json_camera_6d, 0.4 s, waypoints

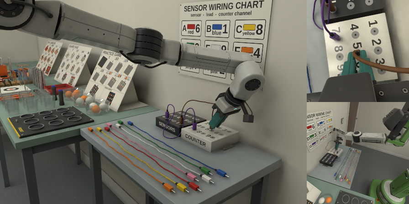R 222 77 963, -32 68 66, 81 -17 57, 11. Base. Camera 418, 0 -96 -28
{"arm": {"position": [0.222, 0.077, 0.963], "rotation": [-0.496, -0.714, 0.493, 0.805, -0.166, 0.569], "gripper": 0.011}, "base": [0.000, 0.000, 0.000]}

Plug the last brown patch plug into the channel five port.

{"arm": {"position": [0.221, 0.091, 0.967], "rotation": [-0.496, -0.713, 0.495, 0.806, -0.167, 0.568], "gripper": 0.000}, "base": [0.000, 0.000, 0.000]}
